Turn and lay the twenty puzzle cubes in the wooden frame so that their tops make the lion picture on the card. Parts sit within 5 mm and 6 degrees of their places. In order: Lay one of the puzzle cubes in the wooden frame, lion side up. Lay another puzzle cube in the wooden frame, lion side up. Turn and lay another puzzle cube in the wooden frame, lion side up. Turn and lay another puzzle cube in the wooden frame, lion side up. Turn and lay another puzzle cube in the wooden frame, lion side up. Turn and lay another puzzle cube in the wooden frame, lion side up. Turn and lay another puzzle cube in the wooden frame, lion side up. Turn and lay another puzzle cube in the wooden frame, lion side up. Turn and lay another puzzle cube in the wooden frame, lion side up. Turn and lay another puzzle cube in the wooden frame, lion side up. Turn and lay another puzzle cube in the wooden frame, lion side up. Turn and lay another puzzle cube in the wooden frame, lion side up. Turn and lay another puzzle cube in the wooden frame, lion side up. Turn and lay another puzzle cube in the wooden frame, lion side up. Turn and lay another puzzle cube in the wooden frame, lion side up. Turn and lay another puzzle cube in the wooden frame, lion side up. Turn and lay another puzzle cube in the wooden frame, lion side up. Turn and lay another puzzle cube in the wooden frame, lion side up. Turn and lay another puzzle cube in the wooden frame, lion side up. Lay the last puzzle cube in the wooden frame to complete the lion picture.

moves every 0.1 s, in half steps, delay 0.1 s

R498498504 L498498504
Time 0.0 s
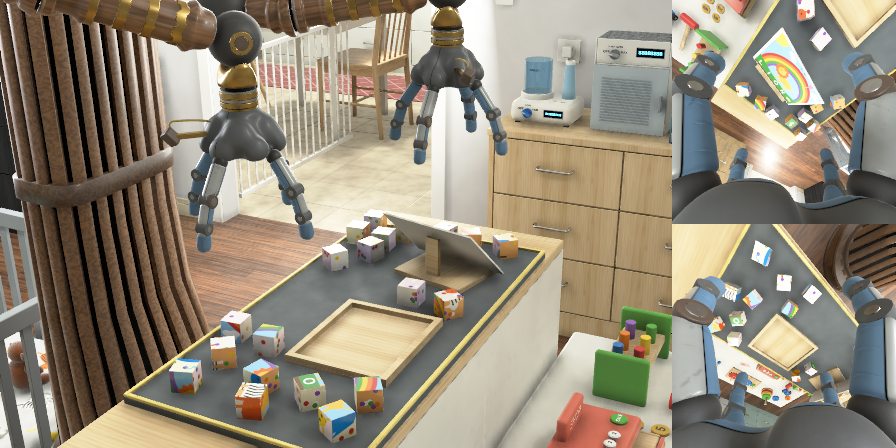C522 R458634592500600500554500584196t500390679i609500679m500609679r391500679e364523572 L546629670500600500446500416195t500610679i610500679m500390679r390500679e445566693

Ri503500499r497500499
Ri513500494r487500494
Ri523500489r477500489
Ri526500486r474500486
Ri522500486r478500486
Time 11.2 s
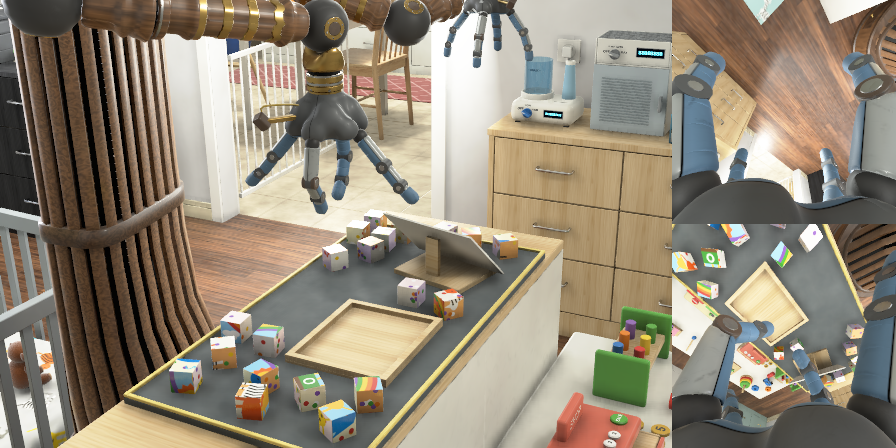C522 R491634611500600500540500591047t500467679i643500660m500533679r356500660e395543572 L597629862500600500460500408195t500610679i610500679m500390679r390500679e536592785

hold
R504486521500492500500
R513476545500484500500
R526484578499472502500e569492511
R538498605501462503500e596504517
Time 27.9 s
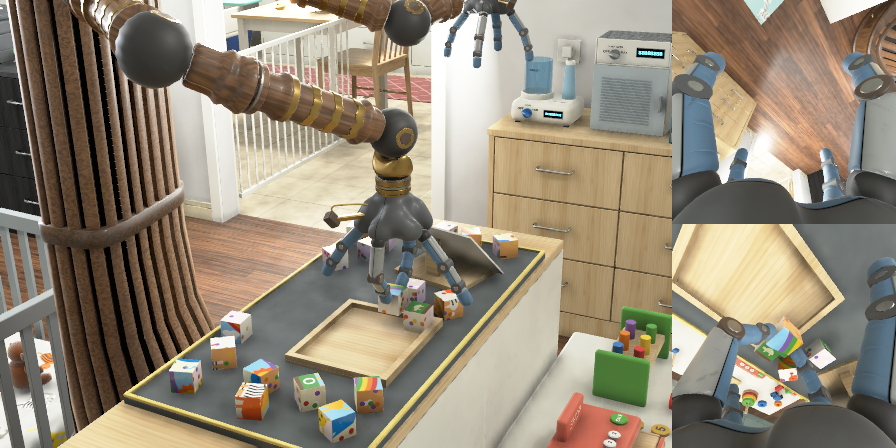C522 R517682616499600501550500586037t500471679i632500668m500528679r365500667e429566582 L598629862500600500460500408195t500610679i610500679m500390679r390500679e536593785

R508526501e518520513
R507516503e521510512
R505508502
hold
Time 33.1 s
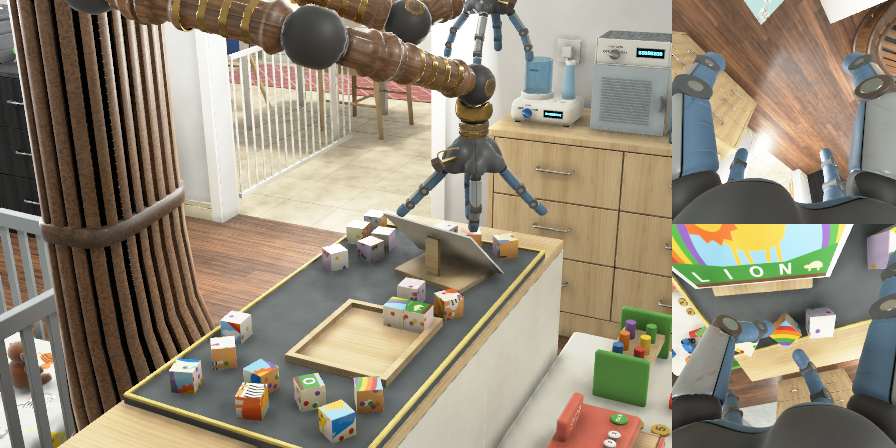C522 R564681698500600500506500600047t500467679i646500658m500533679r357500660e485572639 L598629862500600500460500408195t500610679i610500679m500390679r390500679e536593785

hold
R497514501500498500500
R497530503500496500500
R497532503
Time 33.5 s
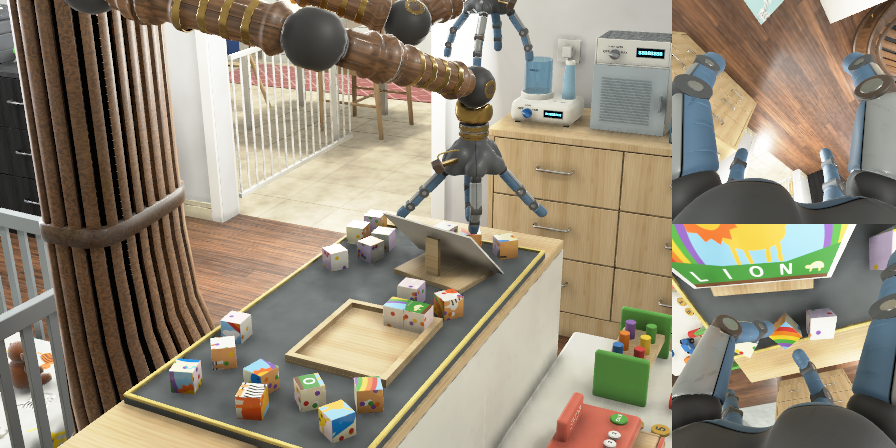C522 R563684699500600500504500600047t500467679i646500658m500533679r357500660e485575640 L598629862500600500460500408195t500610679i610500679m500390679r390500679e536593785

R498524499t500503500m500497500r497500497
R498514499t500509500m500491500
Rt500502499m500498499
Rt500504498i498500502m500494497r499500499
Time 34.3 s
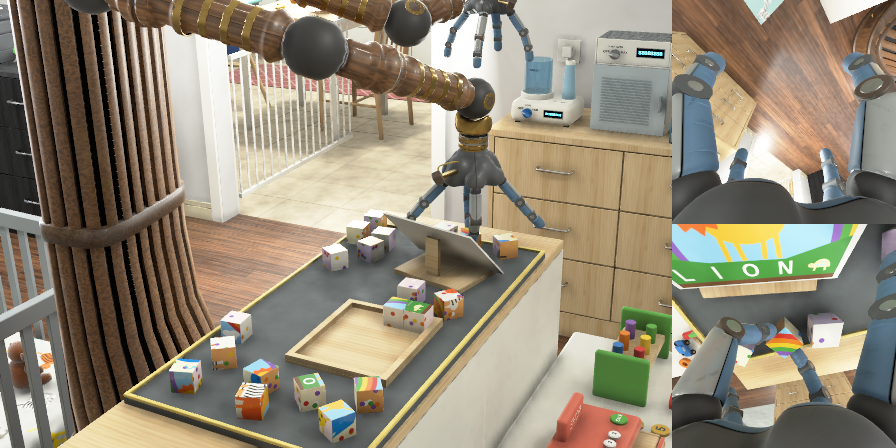C522 R564688699500600500504500600037t500472679i640500662m500528678r360500663e485577641 L598629862500600500460500408195t500610679i610500679m500390679r390500679e536593785

R496476498t500503499i494500504m500495499
R495454496500502500500i494500504m500494498r501500501e504476495
R486430483503512499500e495456467
R471414463504526500500i497500502
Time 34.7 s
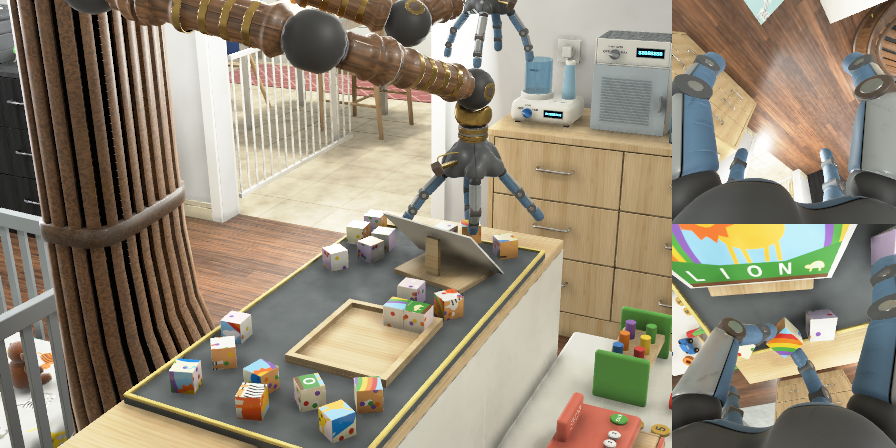C522 R563681698500600500506500600036t500472679i634500667m500528679r361500664e485574640 L598629862500600500460500408195t500610679i610500679m500390679r390500679e536593785

R450408436509546500500
R436412414512562497500e432458379
R427414404513570495500e414454374
R423416404513572495500e404456382
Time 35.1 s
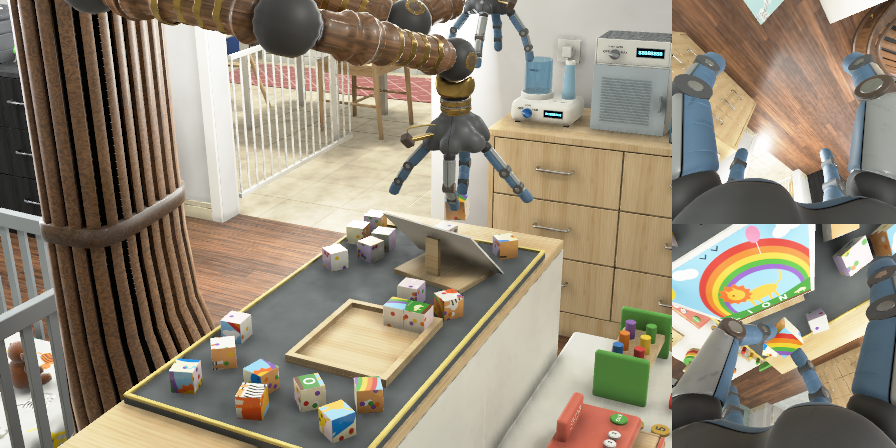C522 R550660681506600507549491587036t500472679i632500668m500528679r362500664e469559611 L598629862500600500460500408195t500610679i610500679m500390679r390500679e536593785

R420424400513574495500e393462391
R419436398512578492500e383468399
R415472396509580491500e376488409
R413512395508580488500e376516424
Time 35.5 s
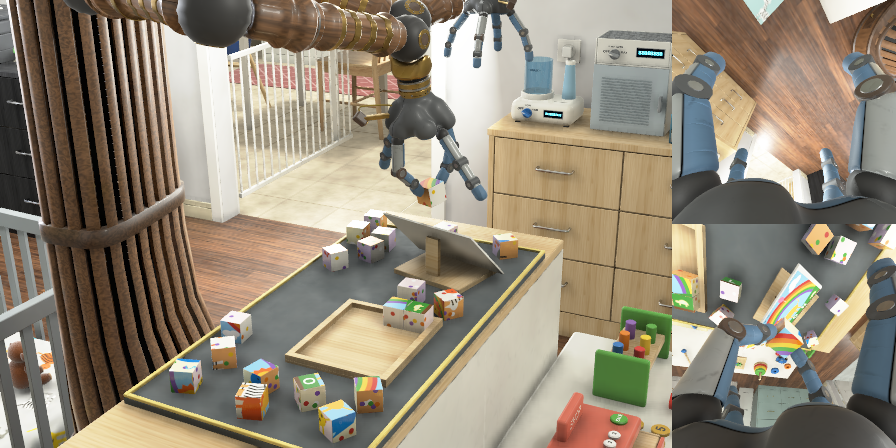C522 R533647659519598508587480545036t500472679i632500668m500528679r362500665e443552588 L598629862500600500460500408195t500610679i610500679m500390679r390500679e537593785

R414548393506580487500e380542440
R417570397504580486500e383558452
R417584401501578487500e393580469
R420584405498576486500e400590483
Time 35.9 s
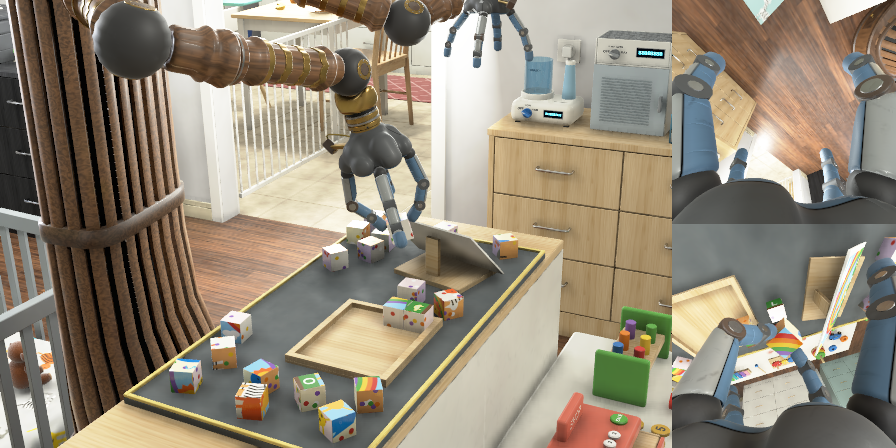C522 R516661636530595496594470487036t500472679i632500668m500528679r362500665e416564577 L598629862500600500460500408195t500610679i610500679m500390679r390500679e536592785

R434572422495564487500e419582494
R454554446495546491500e449560501
R474532471497526497500
R490512489
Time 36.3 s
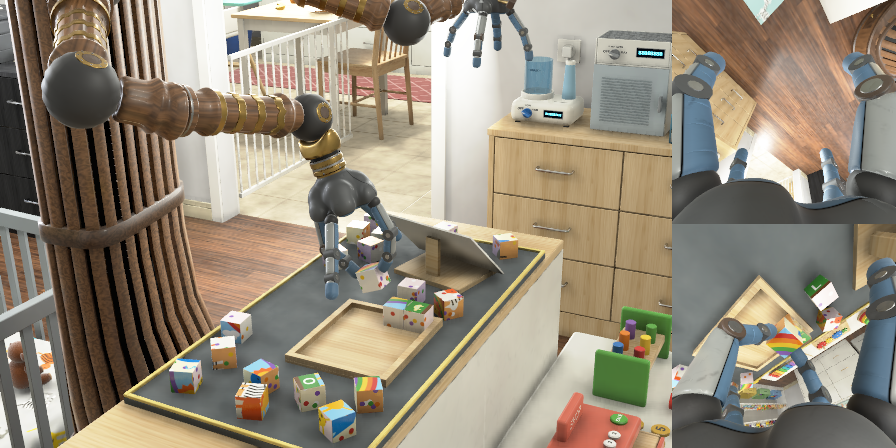C522 R506673623533593483582463456036t500472679i632500668m500528679r362500665e403576576 L597629862500600500460500408195t500610679i610500679m500390679r390500679e536592785

hold
R497498501497500501500
R497498501
hold
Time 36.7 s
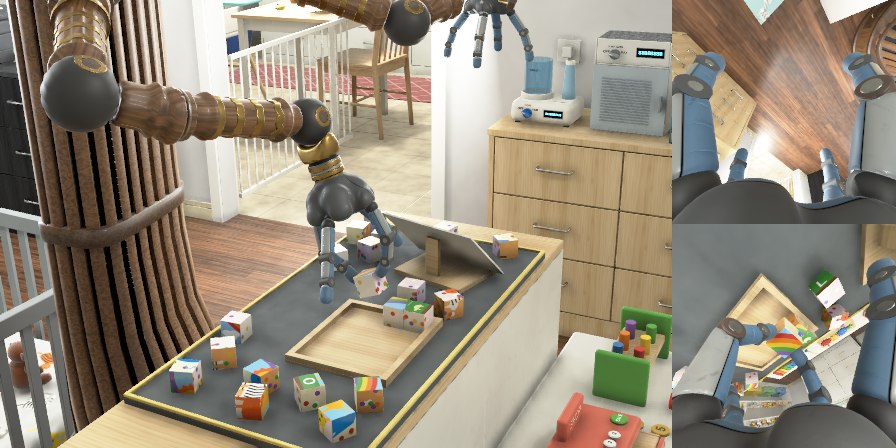C522 R505674623532593481581463454036t500472679i632500668m500528679r362500665e402578576 L598629862500600500460500408195t500610679i610500679m500390679r390500679e536592785

hold
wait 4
R499500502
hold
hold
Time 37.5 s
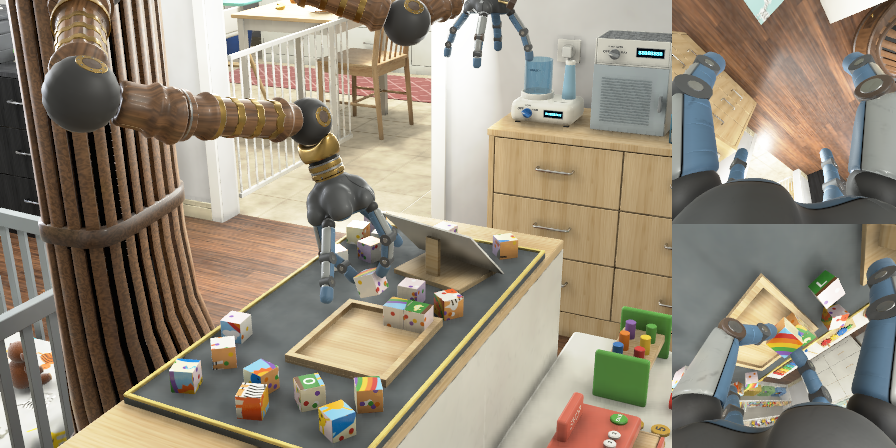C522 R506674623532593481581463455036t500472679i632500668m500528679r362500665e402578576 L598629862500600500460500408195t500610679i610500679m500390679r390500679e536592785

hold
R494500499503500497500
R491502500506498496500
R491510500
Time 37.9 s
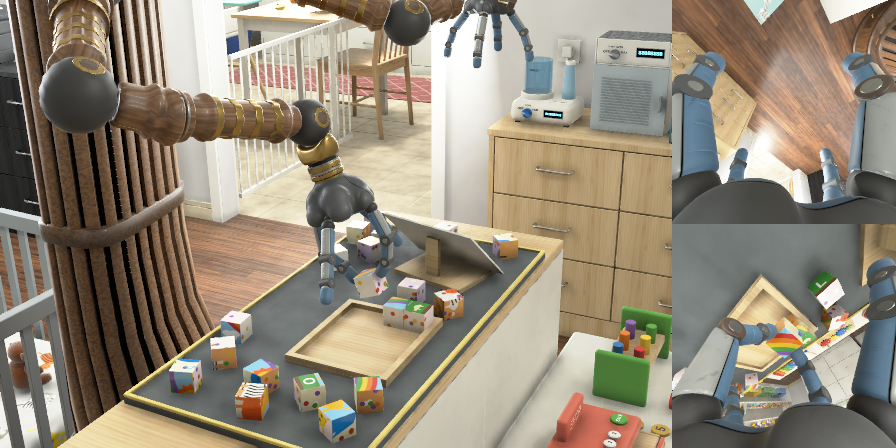C522 R505674623533593483581463454036t500472679i632500668m500528679r362500665e400579576 L598629862500600500460500408195t500610679i610500679m500390679r390500679e536592785

R496518500
R498528499
R500536500
R503534503e514520508
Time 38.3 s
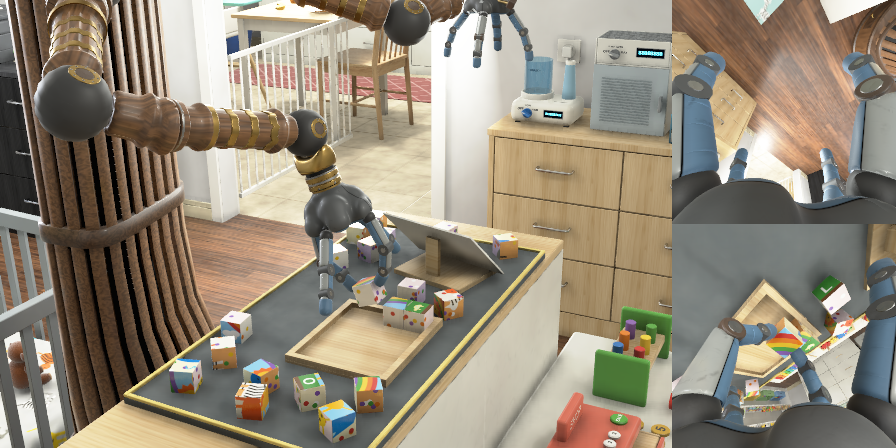C522 R505680623534593484581463454036t500472679i632500668m500528679r362500665e399583577 L598629862500600500460500408195t500610679i610500679m500390679r390500679e536592785

R504528506e517512506
R505516504e513512506
R500508504m500496499
R498502504t500501500m500499500
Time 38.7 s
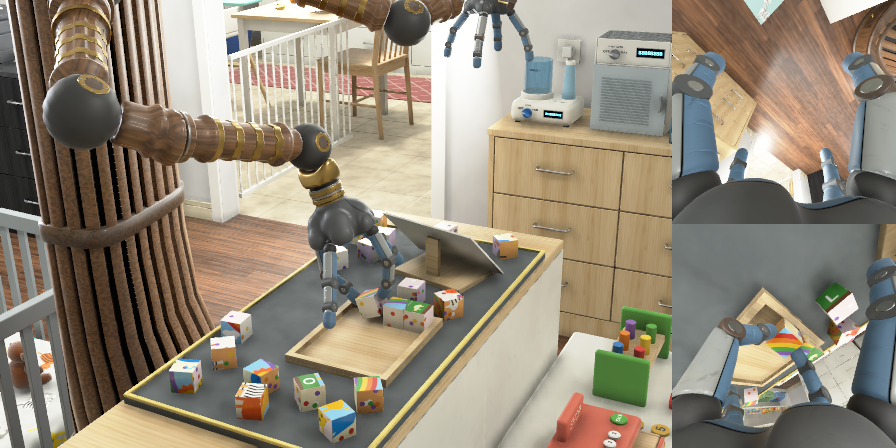C522 R506685624534593484581463454036t500472679i632500668m500528679r362500665e401585578 L598629862500600500460500408195t500610679i610500679m500390679r390500679e536592785

Rt500499500m500501500
R500500500t500498500
R503500497t500498500m500502500
R507498494t500497500m500503500
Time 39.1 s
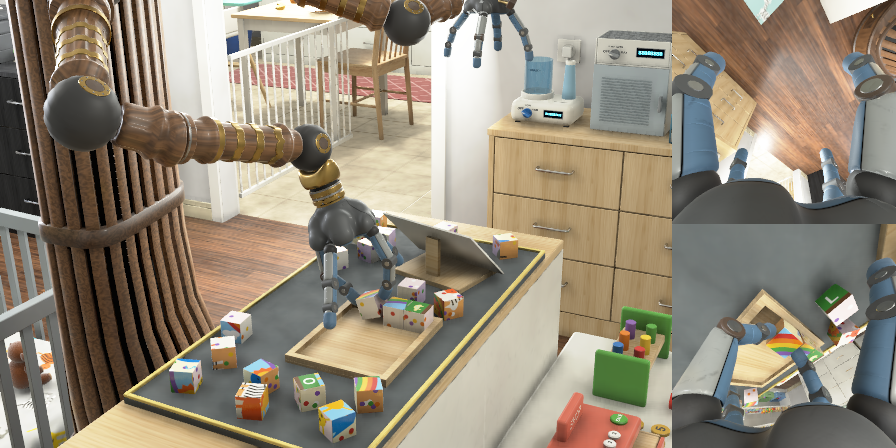C522 R506685624534593484581463454040t500470679i632500668m500530679r362500665e401586578 L598629862500600500460500408195t500610679i610500679m500390679r390500679e536592785

R512496492t500496500m500504500
R512498492t500497500
R512498492i506500496r497500497
R510498493i510500493r495500495
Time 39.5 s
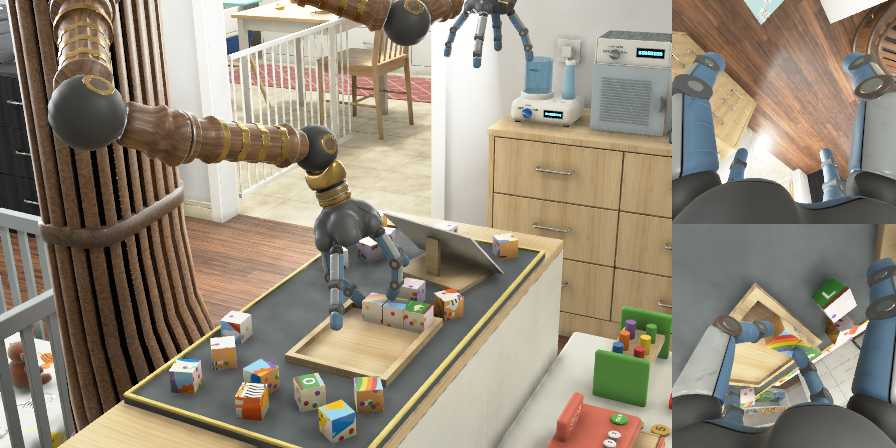C522 R509685622534593484581463454047t500467679i633500668m500533679r362500664e403585579 L598629862500600500460500408195t500610679i610500679m500390679r390500679e536592785

R504498495i511500492
Rr495500496
hold
Rr495500496
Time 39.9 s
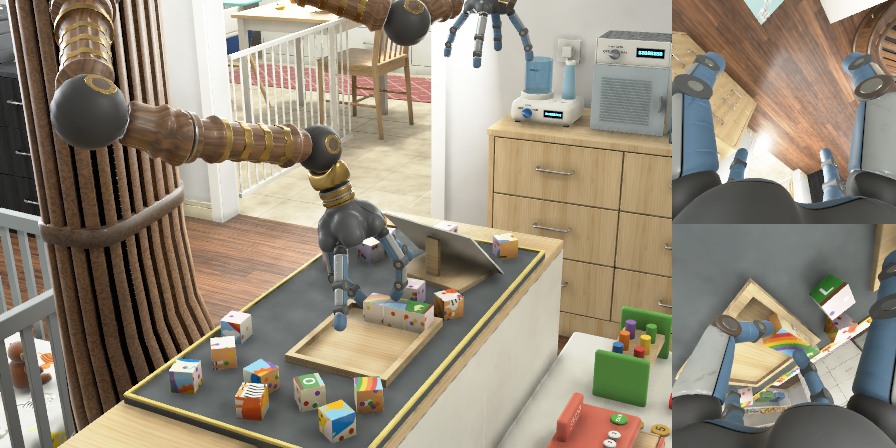C522 R510685621534593484581463454048t500466679i643500660m500534679r361500664e404585579 L598629862500600500460500408195t500610679i610500679m500390679r390500679e536592785

Rt500501499r495500496
R500496500
R500476500
R496456500e504470491
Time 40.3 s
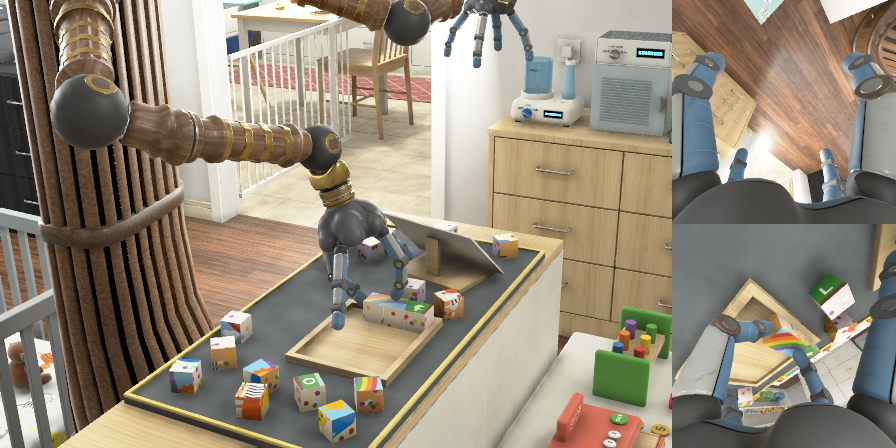C522 R511683622534593484581463454048t500466679i643500660m500534679r357500660e404584578 L598629862500600500460500408195t500610679i610500679m500390679r390500679e536592785

R477462496501500503500t500502499
R456478491503498508500t500501500
R424490483505498513500i501500499r498500498
R395496479507496519500i502500498r497500497e440458482
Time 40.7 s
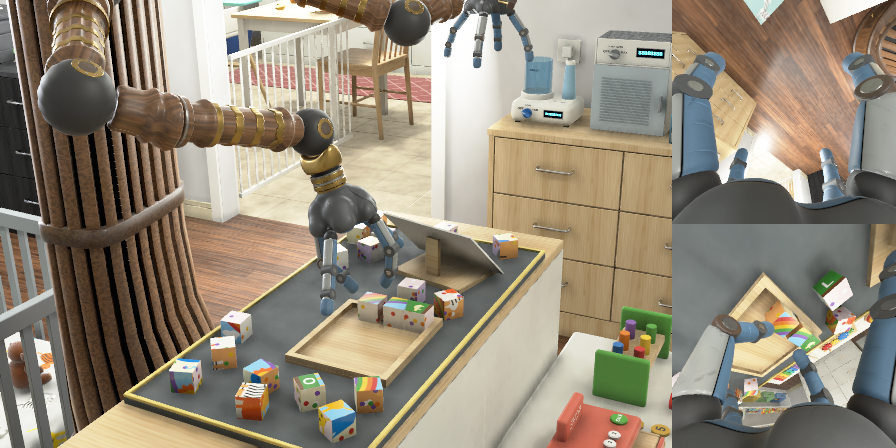C522 R501677620529595486583468454047t500467679i644500660m500534679r357500660e397578575 L598629862500600500460500408195t500610679i610500679m500390679r390500679e536592785

R380498474508496521500e431450482
R375498475508496521500r496500496e429452488
R375498475508496521500i501500499r495500496e429452492
R375500475507496523500e434450495
